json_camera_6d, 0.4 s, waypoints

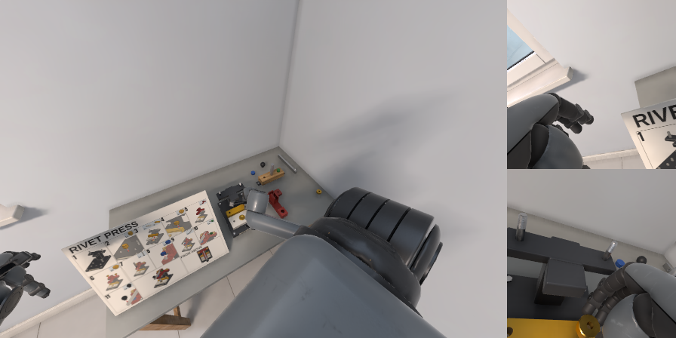R -38 165 811, -18 67 72, -2 -73 68, 25, tips 15 27 123, 26 69 125, 6 67 124, -13 40 63. L -545 267 422, 1 68 74, 82 42 -39, 96, tips 17 13 122, 29 -106 123, 6 -107 125, -18 -107 121. Base. Head -44 47. Camera 1547, 0 -69 -73
{"right": {"position": [-0.038, 0.165, 0.811], "rotation": [-0.983, -0.111, -0.143, -0.016, -0.732, 0.681], "gripper": 0.025, "thumb": [0.015, 0.027, 0.123], "index": [0.026, 0.069, 0.125], "middle": [0.006, 0.067, 0.124], "ring": [-0.013, 0.040, 0.063]}, "left": {"position": [-0.545, 0.267, 0.422], "rotation": [0.576, -0.605, 0.549, 0.817, 0.420, -0.394], "gripper": 0.096, "thumb": [0.017, 0.013, 0.122], "index": [0.029, -0.106, 0.123], "middle": [0.006, -0.107, 0.125], "ring": [-0.018, -0.107, 0.121]}, "base": [0.000, 0.000, 0.000], "head": [-0.774, 0.814]}

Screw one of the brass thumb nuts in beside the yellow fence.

{"right": {"position": [-0.037, 0.164, 0.811], "rotation": [-0.980, -0.071, -0.187, -0.077, -0.730, 0.680], "gripper": 0.003, "thumb": [0.020, 0.061, 0.110], "index": [0.024, 0.051, 0.119], "middle": [0.006, 0.052, 0.118], "ring": [-0.013, 0.040, 0.063]}, "left": {"position": [-0.546, 0.267, 0.422], "rotation": [0.576, -0.605, 0.550, 0.818, 0.420, -0.394], "gripper": 0.096, "thumb": [0.017, 0.013, 0.122], "index": [0.029, -0.106, 0.123], "middle": [0.006, -0.107, 0.125], "ring": [-0.018, -0.107, 0.121]}, "base": [0.000, 0.000, 0.000], "head": [-0.774, 0.814]}
